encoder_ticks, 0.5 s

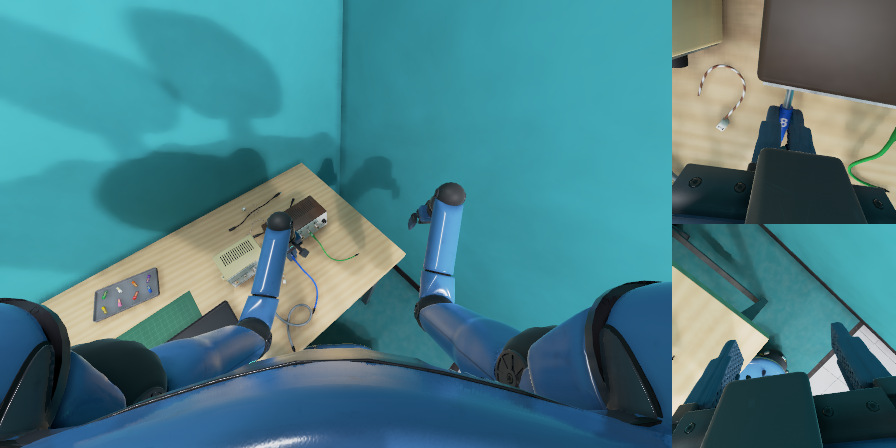R joints 15 17 100 0 -104 -15, 556 -344 160, 22 -6 -97, -1 -100 6, 94. L joints -8 10 92 0 -102 47, 493 160 58, 0 1 -100, 63 -77 0, 11. Torso joints 738. Base. Camera 101 -2 852, 56 -2 -83, -3 -100 0
2219,2244,3185,2047,864,1877,94,1959,2160,3099,2044,885,2583,11,738,0,0,2048

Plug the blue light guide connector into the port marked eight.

2217,2245,3183,2046,864,1878,94,1980,2183,3068,2045,892,2562,0,738,0,0,2048
